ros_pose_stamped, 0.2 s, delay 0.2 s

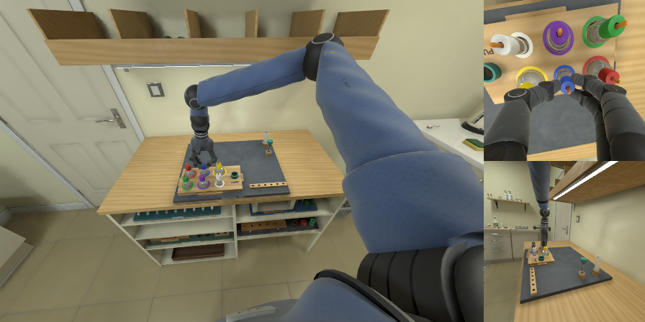R 786 -63 101, 2 8 -100, 46 88 8, 13, tips 0 -16 175, 15 19 177, -15 19 177. Base. Head -20 41. Camera 135 -34 674, 70 -26 -66, -34 -94 0
pose: {position: {x: 0.7862, y: -0.0629, z: 0.1007}, orientation: {x: 0.238, y: 0.970, z: 0.040, w: 0.001}}
gripper: {position: 0.0127}
thumb: {thumb_x: 0.0000, thumb_y: -0.0159, thumb_z: 0.1751}
index: {index_x: 0.0152, index_y: 0.0194, index_z: 0.1769}
middle: {middle_x: -0.0152, middle_y: 0.0192, middle_z: 0.1767}
base: {forward: 0.0000, left: 0.0000, turn_left: 0.000}
head: {pan: -0.352, tilt: 0.718}

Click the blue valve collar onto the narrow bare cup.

pose: {position: {x: 0.7860, y: -0.0630, z: 0.0885}, orientation: {x: 0.238, y: 0.970, z: 0.039, w: 0.000}}
gripper: {position: 0.0000}
thumb: {thumb_x: 0.0000, thumb_y: 0.0086, thumb_z: 0.1624}
index: {index_x: 0.0152, index_y: -0.0016, index_z: 0.1688}
middle: {middle_x: -0.0152, middle_y: -0.0010, middle_z: 0.1689}
